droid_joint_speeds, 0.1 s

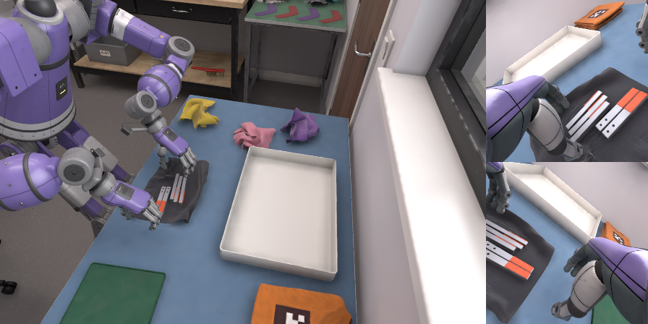R joints 20 60 -8 125 40 -63 30, 430 -291 72, -1 0 -100, 99 13 -1, 56, tips 15 11 124, 21 82 126, 4 82 125, -12 83 122. L joints 90 15 -95 109 25 -84 94, 441 -87 61, -1 -9 -100, -99 11 0, 64, tips 15 -7 125, 21 -86 125, 4 -87 126, -12 -87 122. Torso joints 431. Base. Camera 790 -712 762, -15 71 -69, 97 24 3

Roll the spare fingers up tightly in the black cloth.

[-0.04, 0.04, 0.05, -0.01, 0.04, 0.04, -0.02, 0.42, 0.000, 0.000, 0.000, 0.000, 0.000, 0.000, 0.000, 0.000, 0.000, 0.000, 0.000, 0.000, -0.06, -0.24, 0.08, -0.25, -0.01, -0.37, 0.22, 0.33, 0.000, 0.000, 0.000, 0.000, 0.000, 0.000, 0.000, 0.000, 0.000, 0.000, 0.000, 0.000, -0.001, 0.000, 0.000, 0.00]
